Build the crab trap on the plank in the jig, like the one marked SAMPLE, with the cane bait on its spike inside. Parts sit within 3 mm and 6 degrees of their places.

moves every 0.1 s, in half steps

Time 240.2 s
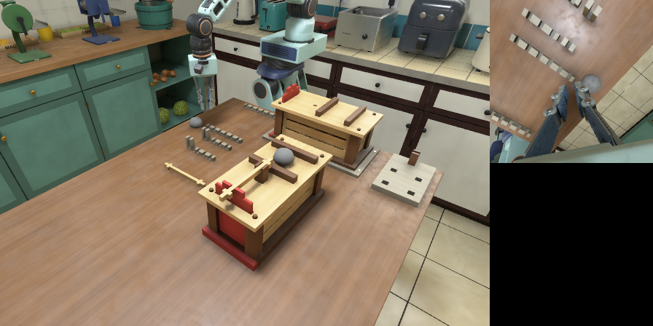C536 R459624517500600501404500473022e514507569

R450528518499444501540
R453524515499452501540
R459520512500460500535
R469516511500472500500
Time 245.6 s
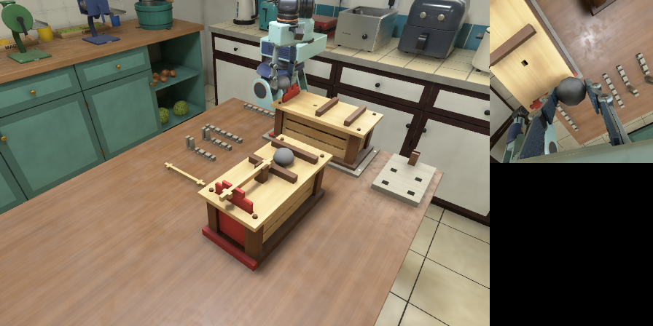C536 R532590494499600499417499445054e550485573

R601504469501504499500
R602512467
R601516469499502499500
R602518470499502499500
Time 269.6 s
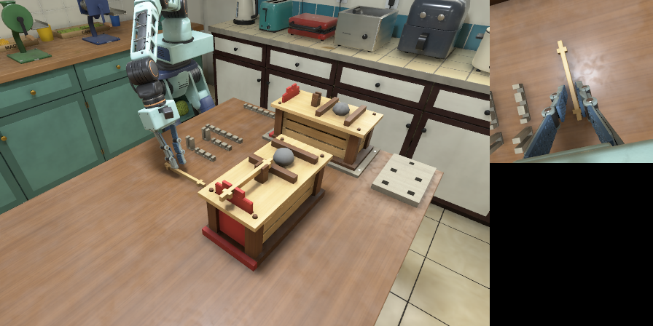C536 R445636443525595481440500420020e421534537

hold
R501510501
R501522501
R503530500
R501530499
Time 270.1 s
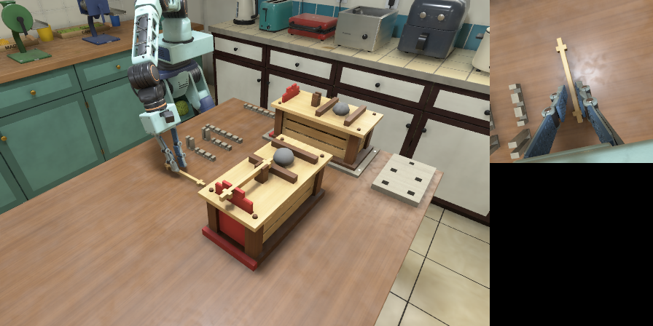C536 R445640443525595481440500420020e421537536

R500524500
R499520501
hold
hold
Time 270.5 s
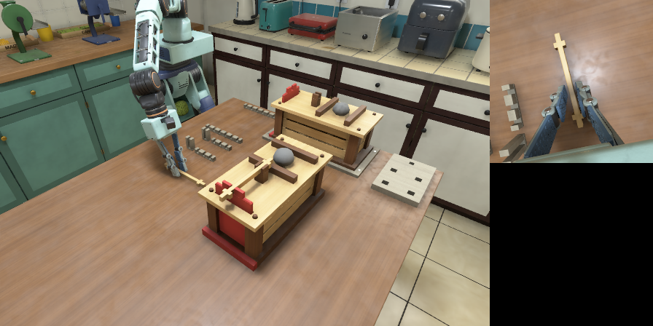C536 R445644444525595481440500420020e421540536

R500500500500500500480
hold
hold
hold
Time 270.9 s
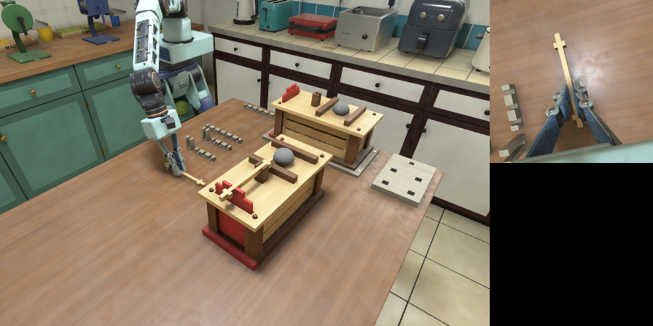C536 R445644444525595481440500420010e421540536

hold
hold
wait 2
R501486499
R503468500
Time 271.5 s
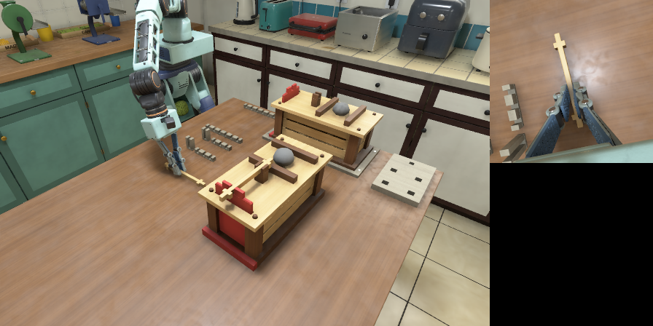C536 R445644444525595481440500420009e421539536

R508454506
R518450513
R539448526
R560446539
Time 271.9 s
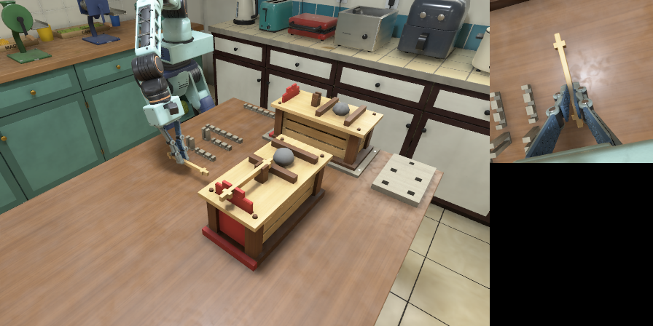C536 R450633446525595481440500420009e423528538

R576448549
R583454553
R586458553503500500500
R586458553
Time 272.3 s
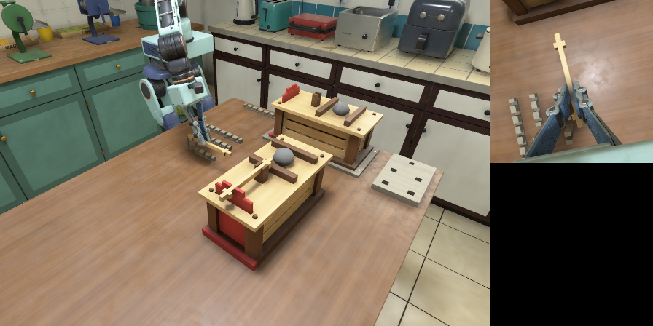C536 R467622457525595481440500420009e431514545

R583460553
R583460553500502500500
R584460552
R586460553
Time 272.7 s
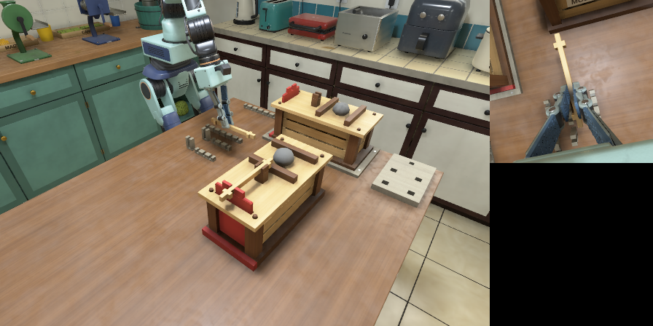C536 R486613469524595481439500421009e441504554

R583460553
R586460553
R586460553
R583460553
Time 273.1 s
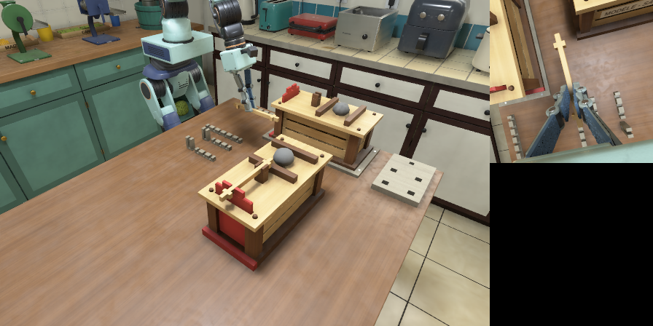C536 R505605480524595481439500421009e450498562

R583460553
R584460552501502499500
R586460553
R584462555
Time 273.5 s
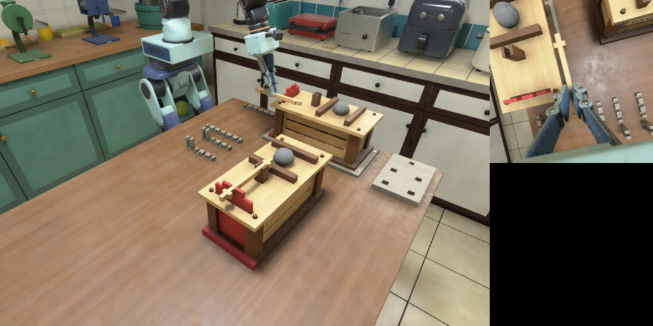C536 R523596492525595481438500422009e458495571

R583468553
R581476549
R567492541
R550504532
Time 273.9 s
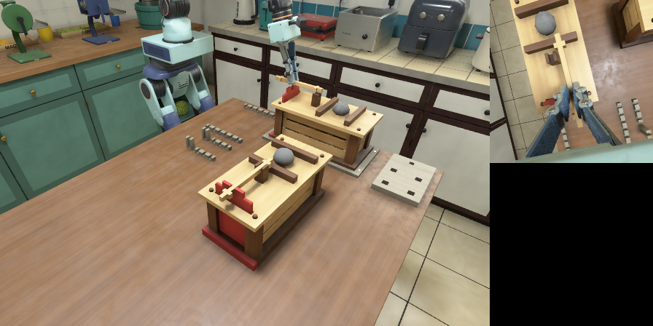C536 R540591502524595481438500422009e466496576

R532514522
R517516512
R506512503
R503504500500500500500
